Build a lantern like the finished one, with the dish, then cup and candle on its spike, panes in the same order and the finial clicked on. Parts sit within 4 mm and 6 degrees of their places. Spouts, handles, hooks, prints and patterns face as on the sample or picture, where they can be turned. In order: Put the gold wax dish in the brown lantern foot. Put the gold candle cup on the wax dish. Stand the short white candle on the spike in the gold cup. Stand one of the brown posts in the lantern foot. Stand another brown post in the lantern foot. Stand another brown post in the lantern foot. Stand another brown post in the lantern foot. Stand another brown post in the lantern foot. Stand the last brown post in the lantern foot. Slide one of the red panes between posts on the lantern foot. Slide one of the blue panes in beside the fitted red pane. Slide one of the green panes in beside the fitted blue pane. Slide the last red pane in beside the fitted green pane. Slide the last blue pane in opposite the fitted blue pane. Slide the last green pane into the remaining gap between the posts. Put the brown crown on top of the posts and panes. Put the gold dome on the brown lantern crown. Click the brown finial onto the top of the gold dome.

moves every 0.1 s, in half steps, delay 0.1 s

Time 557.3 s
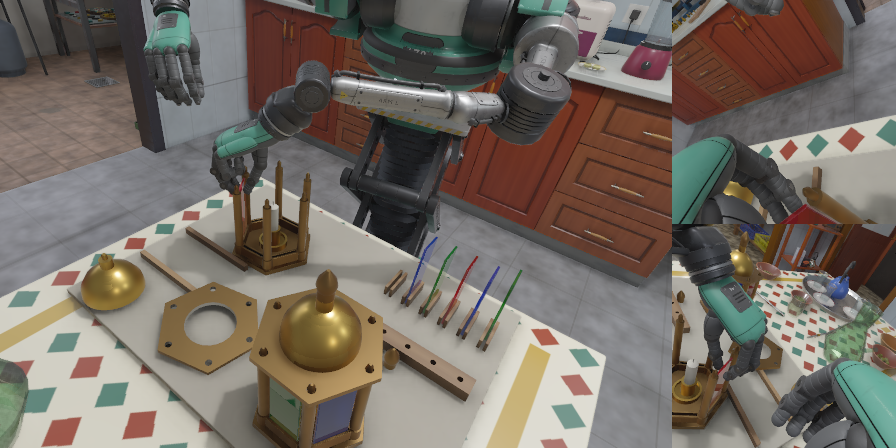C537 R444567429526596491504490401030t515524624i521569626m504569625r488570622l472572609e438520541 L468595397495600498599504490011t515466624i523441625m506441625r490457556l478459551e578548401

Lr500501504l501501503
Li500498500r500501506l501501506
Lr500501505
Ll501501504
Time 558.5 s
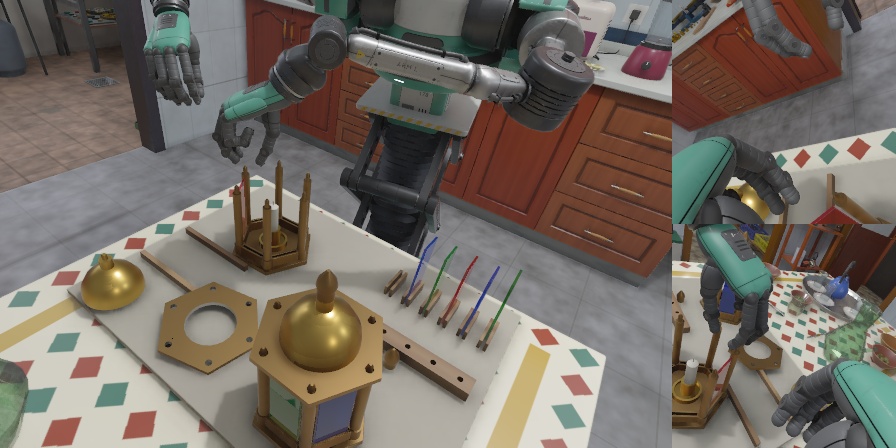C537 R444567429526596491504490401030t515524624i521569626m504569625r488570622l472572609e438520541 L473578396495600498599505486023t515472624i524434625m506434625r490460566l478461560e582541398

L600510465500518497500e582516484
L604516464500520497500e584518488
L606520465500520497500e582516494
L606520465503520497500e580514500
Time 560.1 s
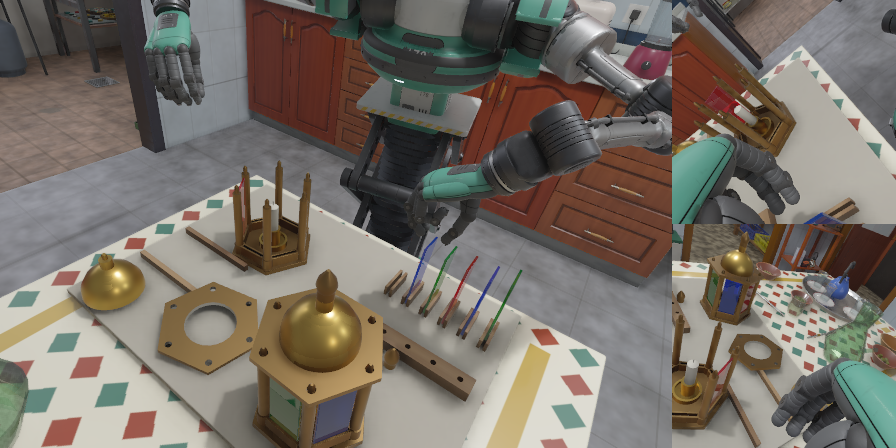C537 R444567429526596491504490401030t515524624i521569626m504569625r488570622l472572609e438520541 L547591370499600500582501443023t515472624i524434625m506434625r490460566l478461560e633547401

hold
L500500500
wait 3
L500500500
hold
hold
L497512503501502498500t500495500i500504500m500505500
L495522503
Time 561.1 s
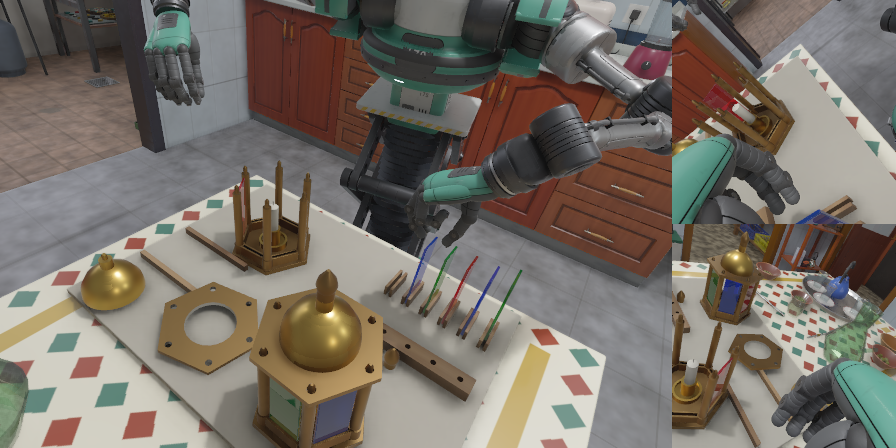C537 R444567429526596491504490401030t515524624i521569626m504569625r488570622l472572609e438520541 L547591370500600500582500443023t515472624i524434625m506434625r490460566l478461560e633547401

L496530502i500504500m500505500
L497526500t500496500i500504500m500505500
L500516500t500496500i500504500m500505500
L500506500t500496500i500504500m500505500
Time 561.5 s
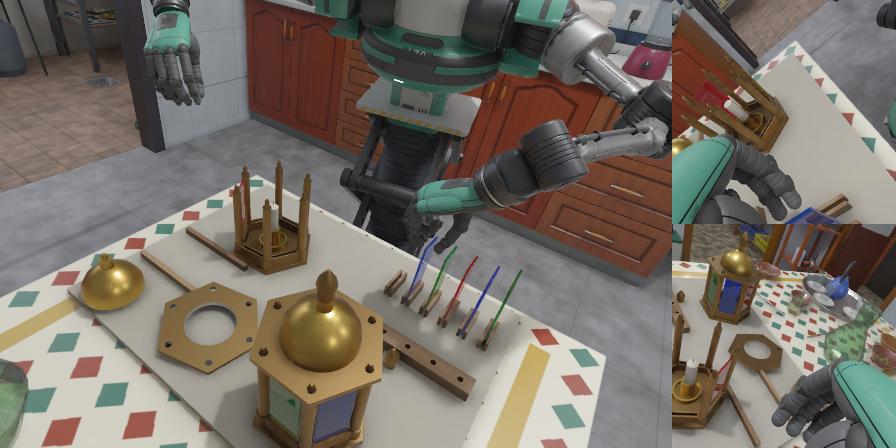C537 R444567429526596491504490401030t515524624i521569626m504569625r488570622l472572609e438520541 L546597370500600501582500442011t515466624i524440625m506441625r490460566l478461560e632549401

Lt500496500i500504500m500505500
Lt500496500i500505500m500505500
Lt500496500i500505500m500505500
Lt500501500i500505500m500500499
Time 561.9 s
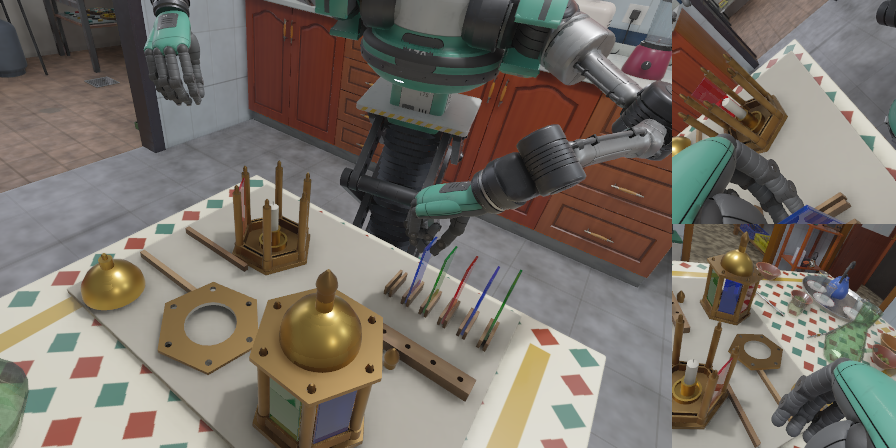C537 R444567429526596491504490401030t515524624i521569626m504569625r488570622l472572609e438520541 L546597370500600501582500442003t515463625i524444625m507446626r490460566l478461560e632549401

Lt501495498i499501499m499503498
Lt501488496i499503498m499506497r500500498l501500498
L502498501t502481493i498505497m499508496r500500497
L502486501i499506497m499509496r500500497l501500497
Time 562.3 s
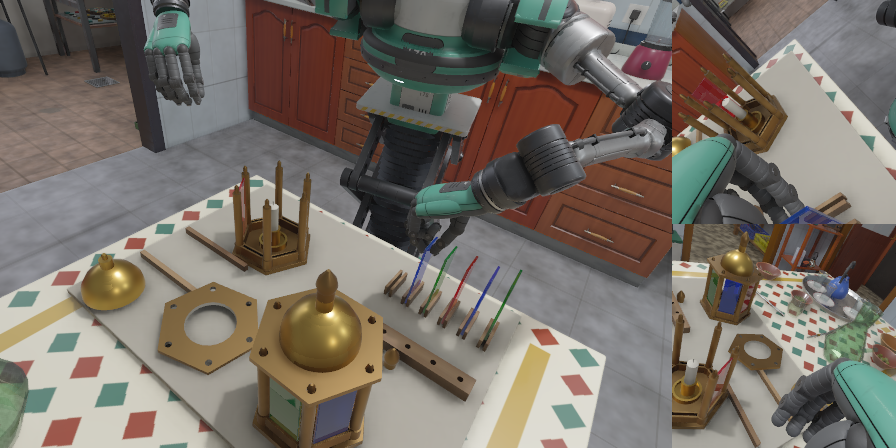C537 R444567429526596491504490401030t515524624i521569626m504569625r488570622l472572609e438520541 L546597370500600501582500442000t515462624i523447625m506447625r490460565l479461559e632549401

L500472500r500500497
L500450500r500500497l501500497
L499434502498502499500i498507498r500500497
L492416507r500500497l500500498e493468489
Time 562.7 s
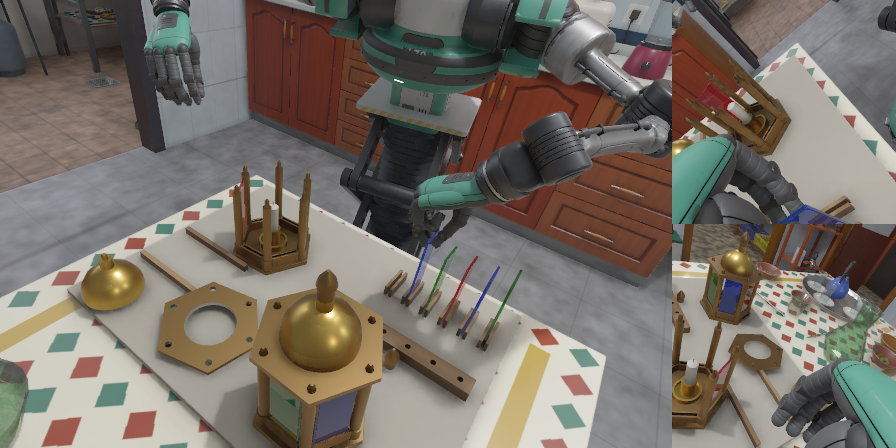C537 R444567429526596491504490401030t515524624i521569626m504569625r488570622l472572609e438520541 L546590370500600500582500442000t515461624i524446625m505447626r490460561l479461555e632546400

L480406512500504500500r500499497l500500498e483464486
L461406523500508500500
L442416533500510500500t501484494r500499498l500499498
L425436545498514499500
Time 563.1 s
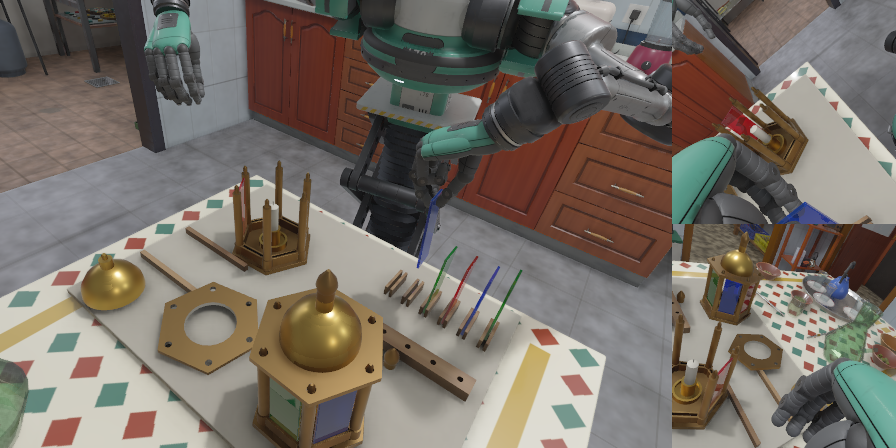C537 R444567429526596491504490401030t515524624i521569626m504569625r488570622l472572609e438520541 L542574372500600500580500440000t515461624i523446625m505448626r490459558l479461553e629541398

L414454549498516499500
L407466551498516499500r500499499l500499499e417480484
L406472552500516500500e414478489
L405472554500518500500
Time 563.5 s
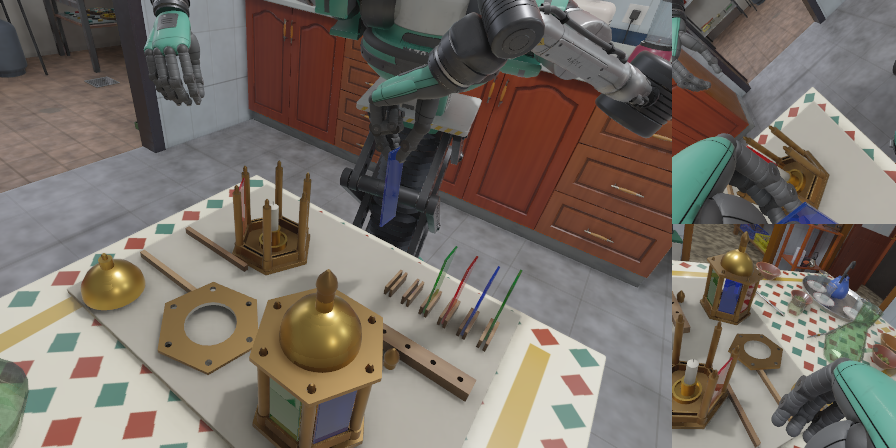C537 R444567429526596491504490401030t515524624i521569626m504569625r488570622l472572609e438520541 L523563383501600498572498431000t515461624i523446625m505448626r490458557l478459551e610536394

L405474554500518500500r499499499l500499499
L406472552498516499500
L406472552497516500500
L406472552497516500500e401468523
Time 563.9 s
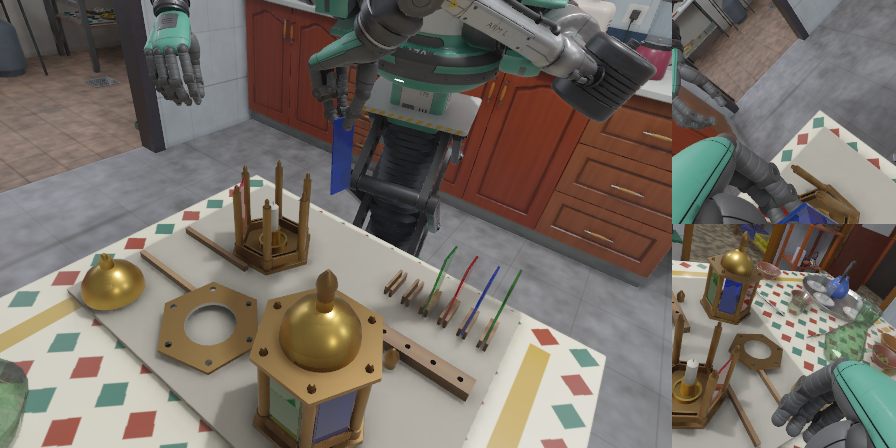C537 R444567429526596491504490401030t515524624i521569626m504569625r488570622l472572609e438520541 L506558393502600498564497423000t515461624i523446625m505448626r490458556l478458551e594533394

L406474552499516502500e400466532
L406476552499518502500e398466543
L409484552500516500500e400464553
L425512542498514499500e421468549
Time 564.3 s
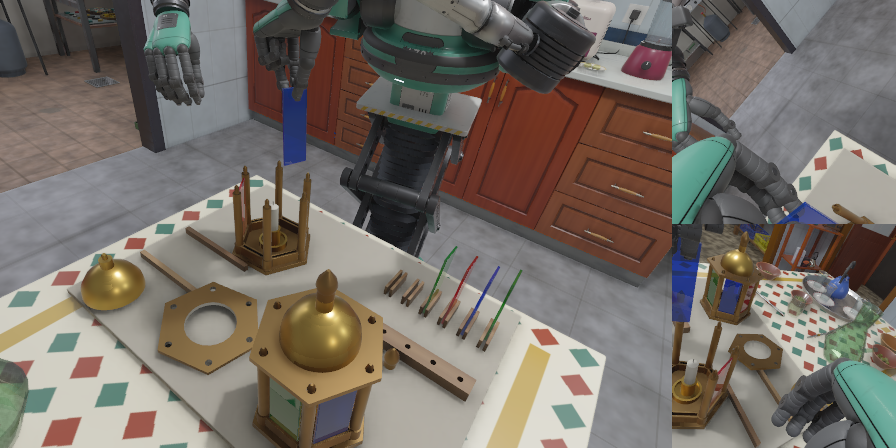C537 R444567429526596491504490401030t515524624i521569626m504569625r488570622l472572609e438520541 L484552405502600497553496415000t515461624i523446625m505448626r490457556l478458550e568524404

L445542530497510500500e451484535
L470568514e483504512
L489584504t500484494i499508496e503524497
L498592499e510538490
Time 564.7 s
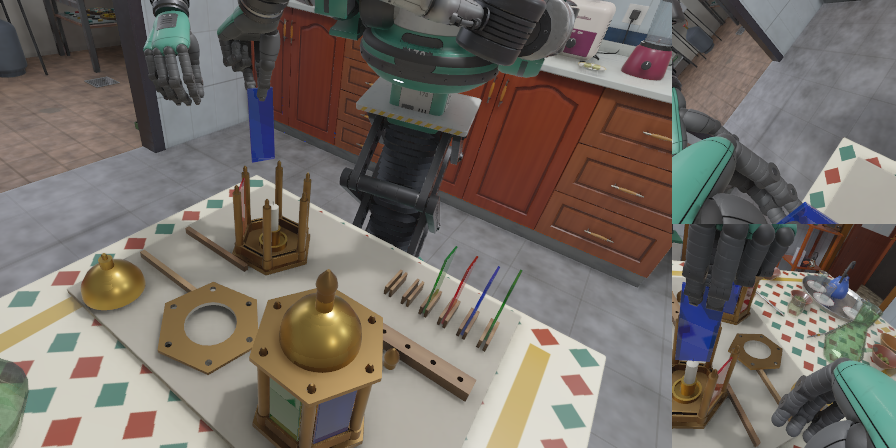C537 R444567429526596491504490401030t515524624i521569626m504569625r488570622l472572609e438520541 L474560411503600495548495412000t515461624i523446625m505448626r490457556l478458550e561523409

L500592500e509544492
L500590500e507544495
L500582500e504540498
L500564500e503530500
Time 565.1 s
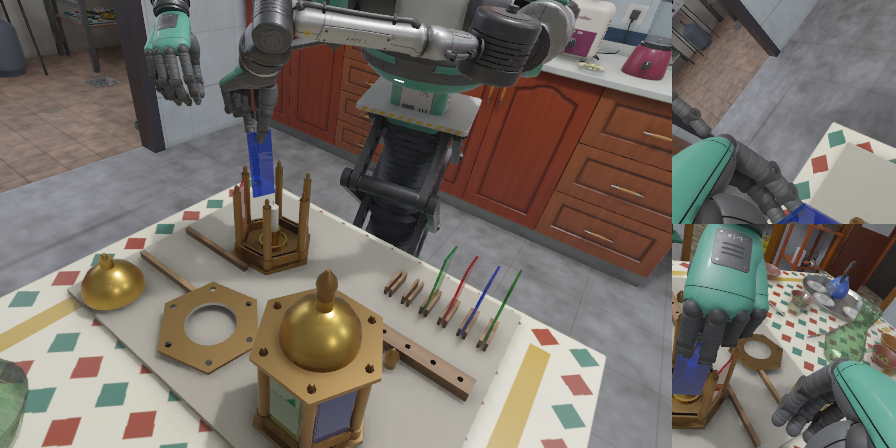C537 R444567429526596491504490401030t515524624i521569626m504569625r488570622l472572609e438520541 L474581410502600496548495412000t514461624i524447625m505447626r490457556l478458550e562533407

L501540498
L501518498
hold
hold
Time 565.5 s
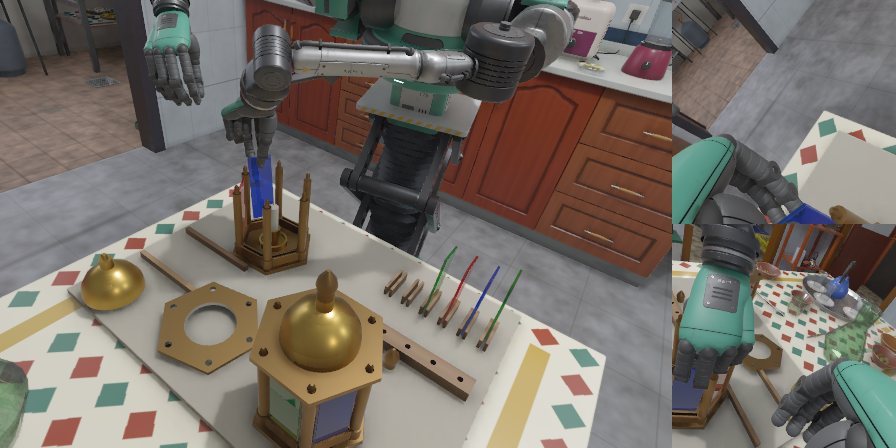C537 R444567429526596491504490401030t515524624i521569626m504569625r488570622l472572609e438520541 L474588410502600496548495412000t514461624i524447625m505447626r490457556l478458550e562536407

hold
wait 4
L502498501502500501500
L504500498505502504500
L507502495507504508500
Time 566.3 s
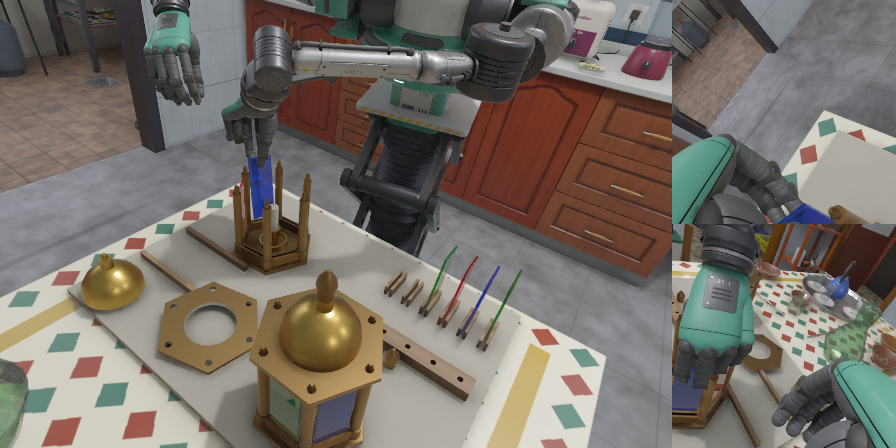C537 R444567429526596491504490401030t515524624i521569626m504569625r488570622l472572609e438520541 L474588410502600496548495412000t514461624i524447625m505447626r490457556l478458550e563536407

L508502491510506510500
L506504492508506509500
L505506494506504505500
hold
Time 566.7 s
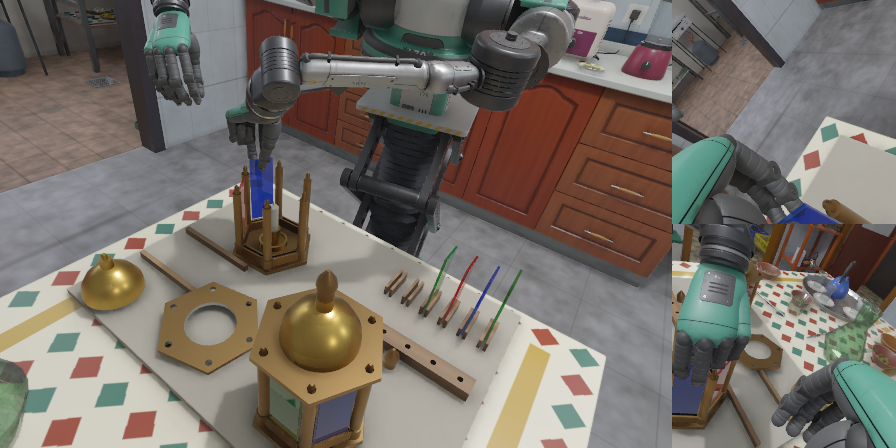C537 R444567429526596491504490401030t515524624i521569626m504569625r488570622l472572609e438520541 L475589409495600502544504411000t514461624i524447625m505447626r490457556l478458550e565539406

hold
L502500501
hold
hold
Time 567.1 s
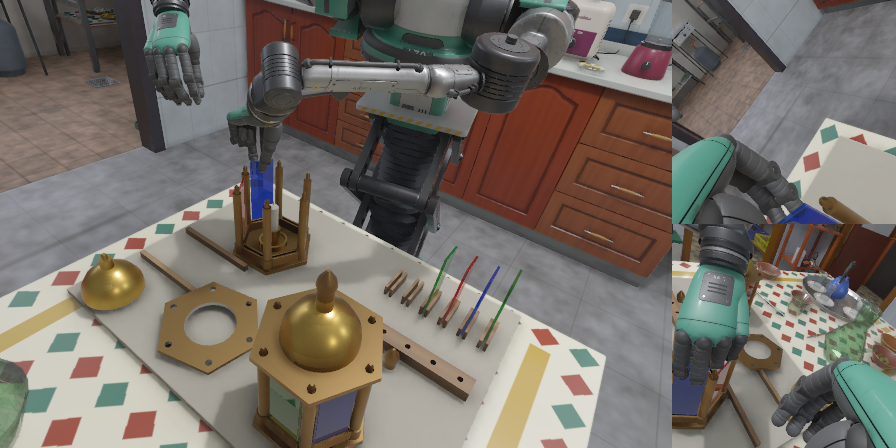C537 R444567429526596491504490401030t515524624i521569626m504569625r488570622l472572609e438520541 L475589409495600503544505410000t514461624i524447625m505447626r490457556l478458550e565539406

L500502500500502500500
L498504499
L498508499
L501510498
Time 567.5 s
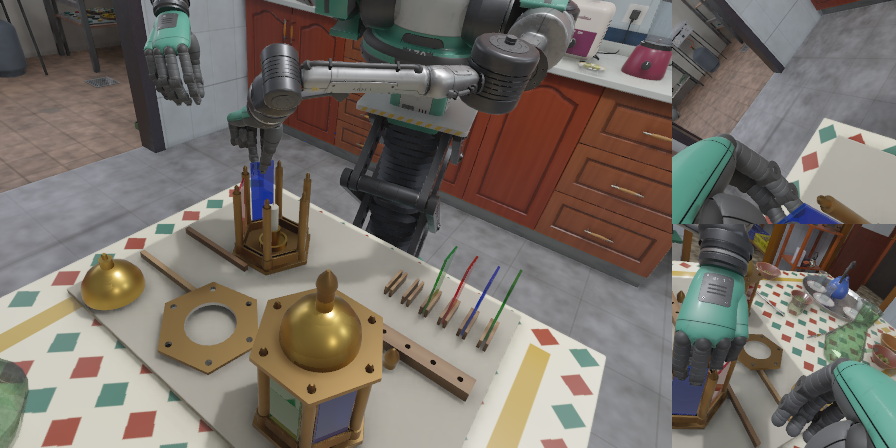C537 R444567429526596491504490401030t515524624i521569626m504569625r488570622l472572609e438520541 L475590409495600503543505410000t514461624i524447625m505447626r490457556l478458550e565539406

L500514500
L500516500
L500518500
L500516500
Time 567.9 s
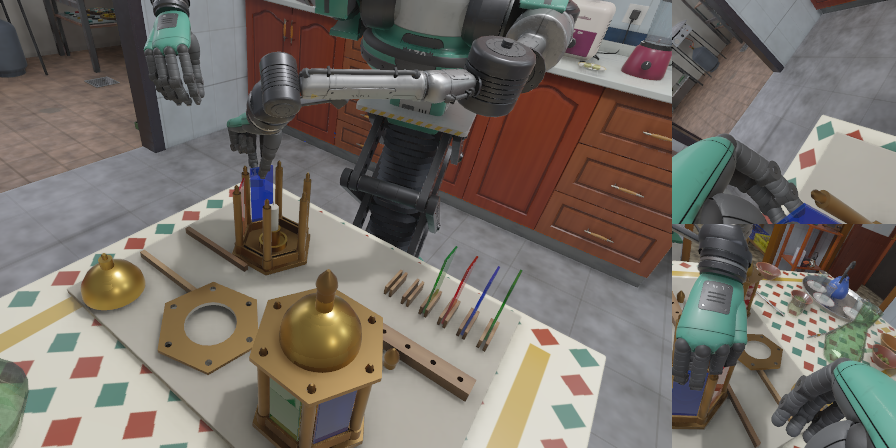C537 R444567429526596491504490401030t515524624i521569626m504569625r488570622l472572609e438520541 L475593409495600503543505410000t514461624i524447625m505447626r490457556l478458550e564541407

L500510500
hold
hold
Lt500492498i499504499m500505498
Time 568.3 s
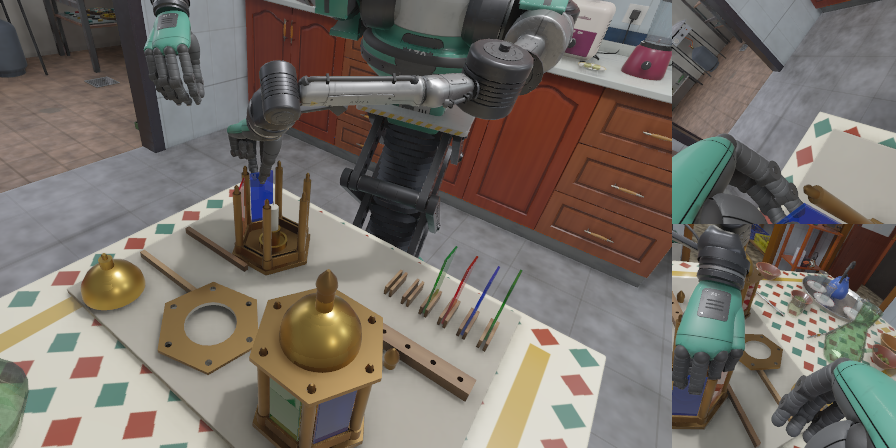C537 R444567429526596491504490401030t515524624i521569626m504569625r488570622l472572609e438520541 L475595409495600503543505410000t515462624i524446625m505447626r490457556l478458550e564542407

Lt501500500i500501500m500501500
Lt500501500i500499500m500499500
Lt500501500i500498500m500498500
Lt500501500i500497500m500497500
Lt500502500i500497500m500497500
L502500501t500508500i500491500m500490500r500500503l501501503
Lt500508499i500491500m500490499r500501503l500501503
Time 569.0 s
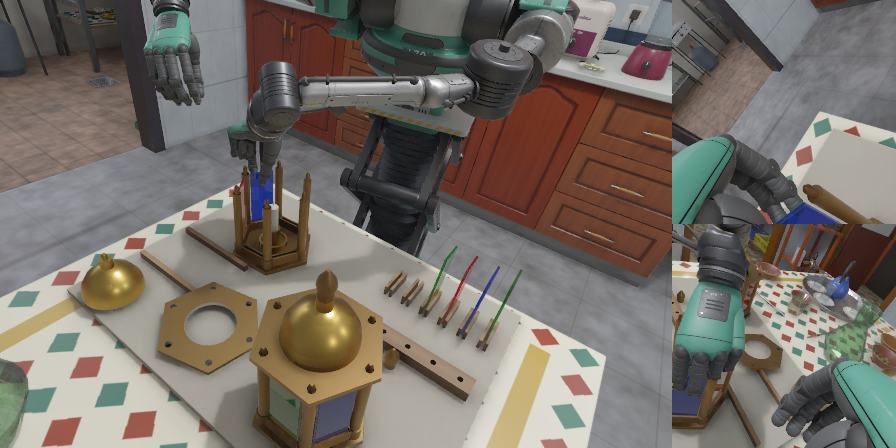C537 R444567429526596491504490401030t515524624i521569626m504569625r488570622l472572609e438520541 L475595409495600503543505410005t515464625i524444625m505444626r490457556l478458550e564542407

Lt500506500r500502507l501502506
Lm501497500r500501504l500501503
Lm501499500
Lr500500502l500500502
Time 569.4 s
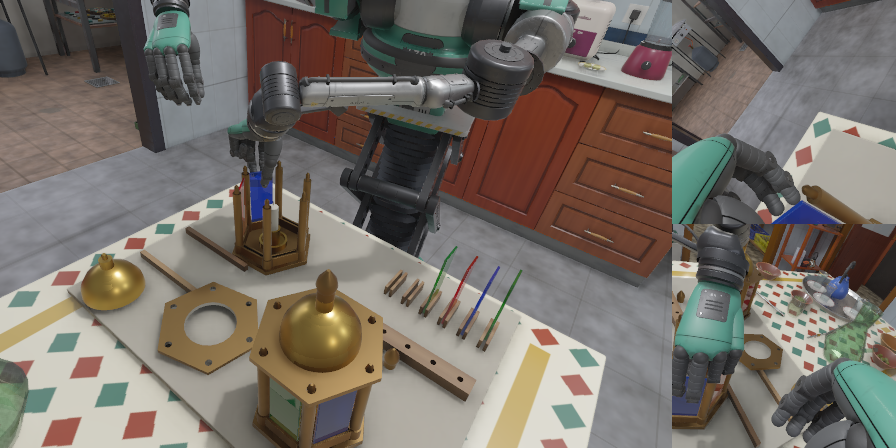C537 R444567429526596491504490401030t515524624i521569626m504569625r488570622l472572609e438520541 L475595409495600503543505410022t515472624i524435625m506434625r490459562l478460556e564542407

L500492500
L500480500r500500502
L500462500r500500502l501500501
L502446501l501500501
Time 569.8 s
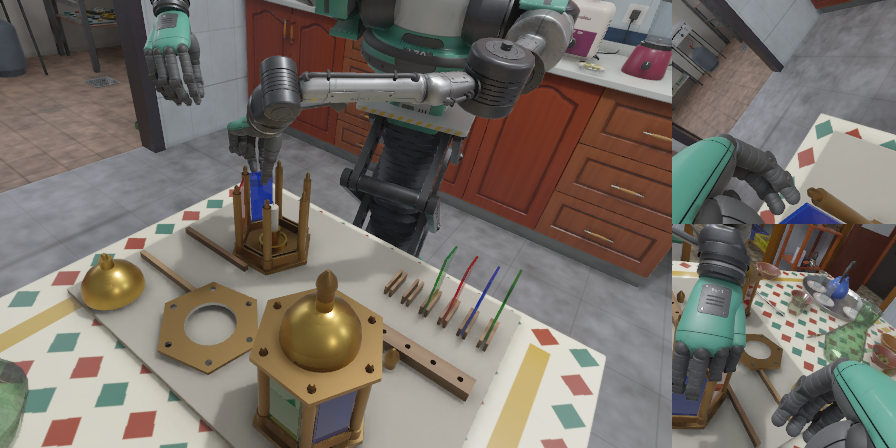C537 R444567429526596491504490401030t515524624i521569626m504569625r488570622l472572609e438520541 L475593409495600503543505410023t515472625i524435625m506434625r490459564l478460558e564541407

L511440496e516468487
L528450484500496500500r500501501l500501501
L551468472500490500500
L574488460501486498500
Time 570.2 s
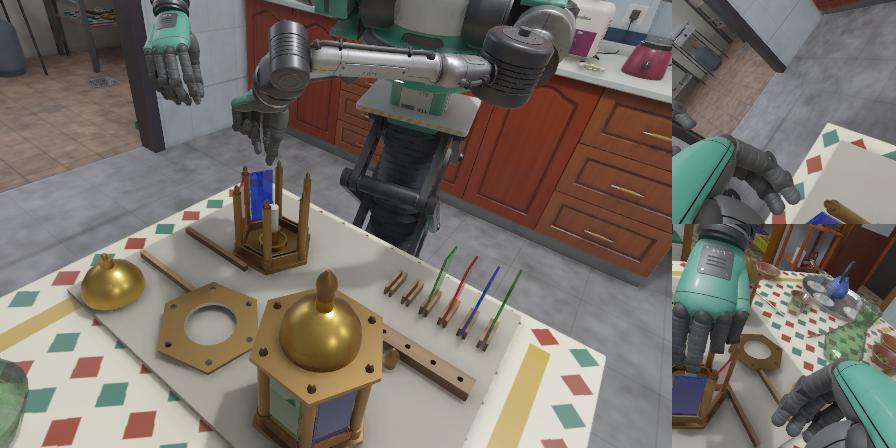C537 R444567429526596491504490401030t515524624i521569626m504569625r488570622l472572609e438520541 L479582407495600502545504411023t515472625i524435625m506434625r490460566l478461559e568536404

L592500451500484497500e600502460
L597504447500482497500e605500466
L597504447500482497500e603500475
L596506449500482497500e598502484
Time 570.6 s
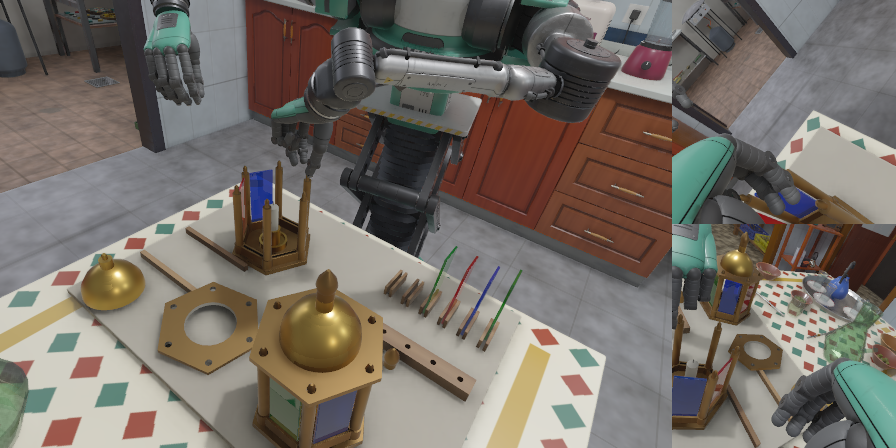C537 R444567429526596491504490401030t515524624i521569626m504569625r488570622l472572609e438520541 L497582397496600501556504417023t515472625i524435625m506434625r490460566l478461559e587536396

Re500508500 L596504449500484497500e594502492
L596504449500484497500e588500497
L596506449500482497500e586500502
L594504448500482497500e583498508
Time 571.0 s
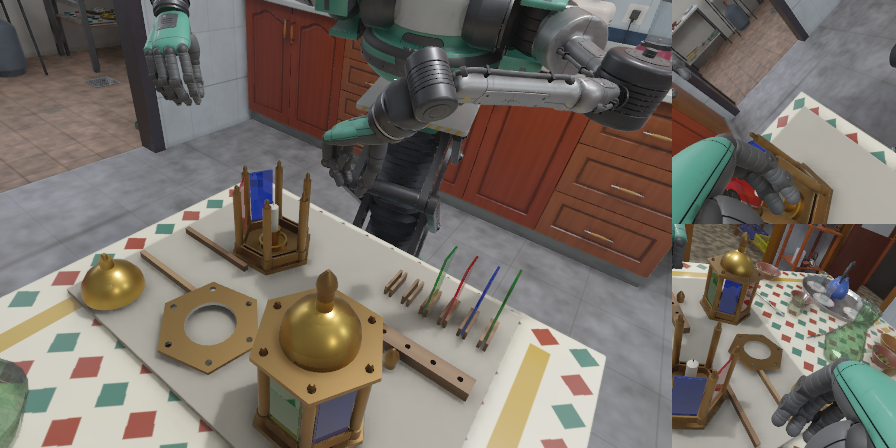C537 R444567429526596491504490401030t515524624i521569626m504569625r488570622l472572609e438521541 L517583386497600501565502424023t515472625i524435625m506434625r490460566l478461559e607536393

L594504448501482498500e578498512
L596504449500484497500e573498515
L597504447500484497500e570498518
L594504448500482497500e563496520
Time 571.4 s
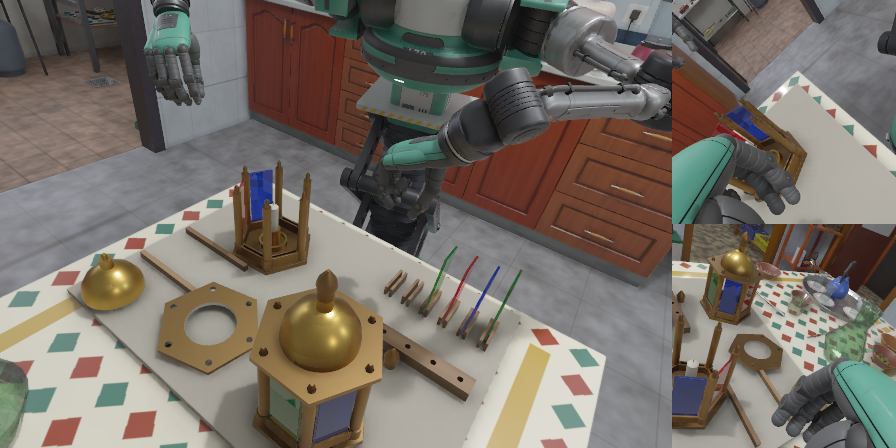C537 R444567429526596491504490401030t515524624i521569626m504569625r488570622l472572609e438521541 L536584375498600500574501433023t515472625i524435625m506434625r490460566l478461559e624536396

L585512453500484497500
L566520463500486497500
L545532477500490497500
L520530488
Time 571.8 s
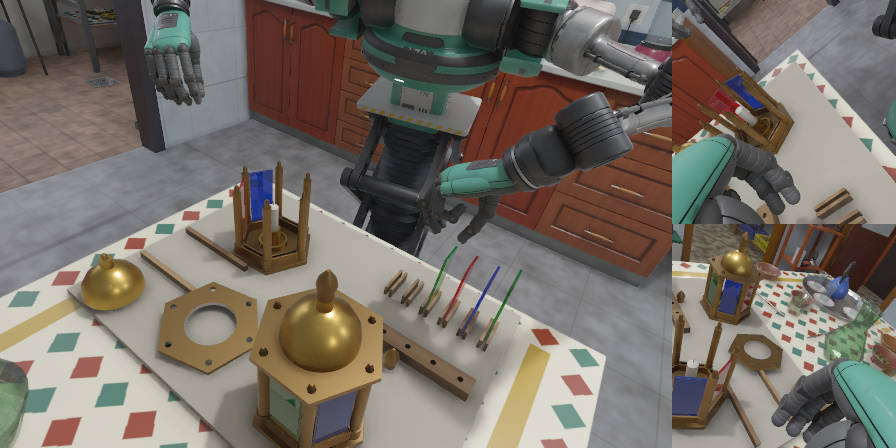C537 R444567429526596491504490401030t515524624i521569626m504569625r488570622l472572609e438521541 L552587366500600500581500442023t515472625i524435625m506434625r490460566l478461559e635536400

L505522497500498500500
L501510498
hold
hold
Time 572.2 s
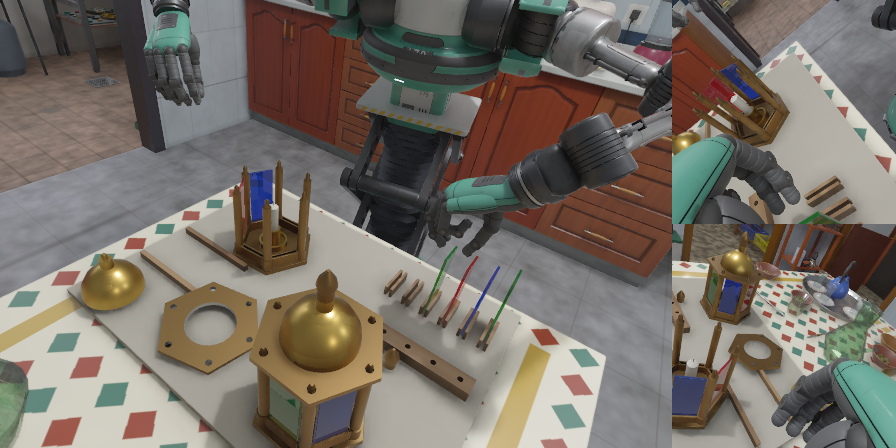C537 R444567429526596491504490401030t515524624i521569626m504569625r488570622l472572609e438521541 L554591365500600500582500443023t515472625i524435625m506434625r490460566l478461559e637538401

hold
L496512502t500494500i500504500m500505500
L493522502501502498500
L496530502t500495500m500505500
L497526500t500495500i500504500m500505500
